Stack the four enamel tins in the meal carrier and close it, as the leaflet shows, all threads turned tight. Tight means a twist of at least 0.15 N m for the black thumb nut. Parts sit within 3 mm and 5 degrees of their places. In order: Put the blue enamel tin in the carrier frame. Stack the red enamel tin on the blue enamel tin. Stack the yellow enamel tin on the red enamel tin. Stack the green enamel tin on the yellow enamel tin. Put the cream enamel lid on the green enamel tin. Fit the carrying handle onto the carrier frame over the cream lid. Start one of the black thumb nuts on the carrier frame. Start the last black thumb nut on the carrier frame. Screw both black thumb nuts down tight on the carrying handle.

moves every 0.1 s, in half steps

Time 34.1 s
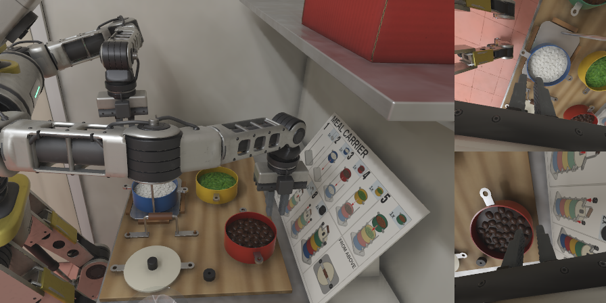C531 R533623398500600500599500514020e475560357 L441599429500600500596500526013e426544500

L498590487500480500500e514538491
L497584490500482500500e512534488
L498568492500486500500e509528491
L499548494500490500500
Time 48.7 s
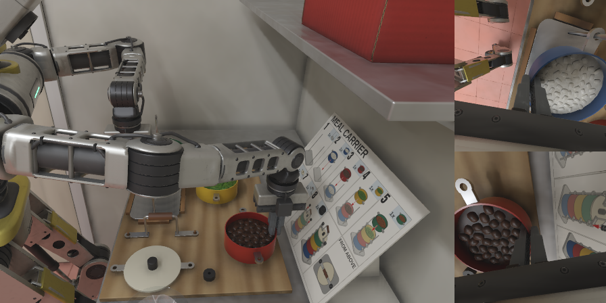C531 R534635394500600500599500514004e474566356 L441622432500600500599500513004e427559502

L501560502
L500542500
L500526500
hold
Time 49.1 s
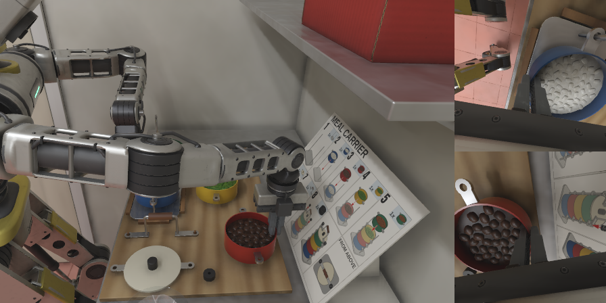C531 R534635394500600500599500514004e474566356 L441632432500600500599500514004e428565502

L502500499
hold
hold
L500500500500500500516
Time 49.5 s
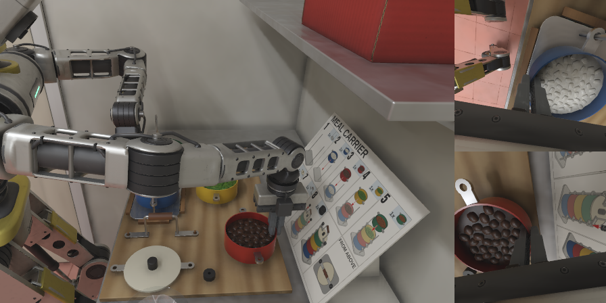C531 R534635394500600500599500514004e474566356 L441633432501600500599500514004e428565502

hold
hold
hold
L501498502
L501480502
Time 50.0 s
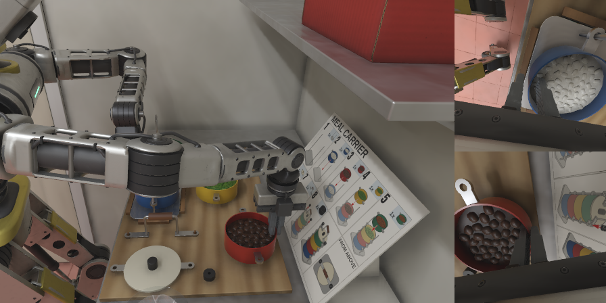C531 R534635394500600500599500514004e474566356 L441632432501600500599499514020e428565502

L500458500
L500440500501492502500
R499498503 L500430500501482502500
R495484509 L500424500500472500500
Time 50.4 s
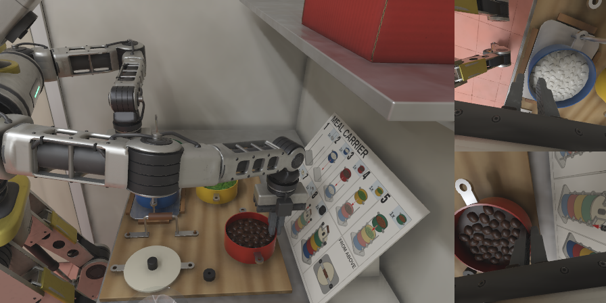C531 R534635394500600500599500514004e474566356 L441621432500600500598500520020e427559502

R487464519 L500420500500466500500e495450503
R477446535500502500500 L500416500500462500500
R464440550 L501416502500460500500
R457438558501502502500 L505418511500460500500
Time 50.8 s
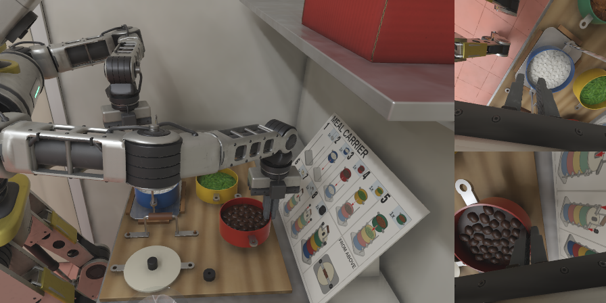C531 R530626401501600500599499513004e474561355 L441603432500600500589500546020e426548503

R452438561501502502500 L514420524500460500500
R448438558501504502500 L527424547500460500500
R445438557 L539430568500460500500
R444436554499502503500 L547440579500460500500
